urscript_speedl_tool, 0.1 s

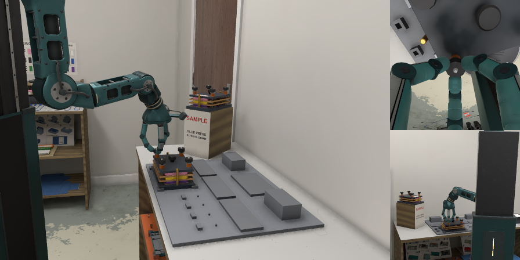R -124 324 1034, 0 100 1, -58 1 -82, 19, tips 0 -17 152, 16 9 152, -15 9 152. Base. Camera 425, 1 24 97, 100 -3 0

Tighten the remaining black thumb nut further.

speedl(in_tool([0.004, 0.000, -0.018, 0.00, 0.00, 0.00]), a=5)
rq_move(223)
set_thumb([0.000, -0.038, 0.016])
set_index([0.045, 0.025, 0.020])
set_middle([-0.045, 0.020, 0.020])
set_base([0.000, 0.000, 0.00])
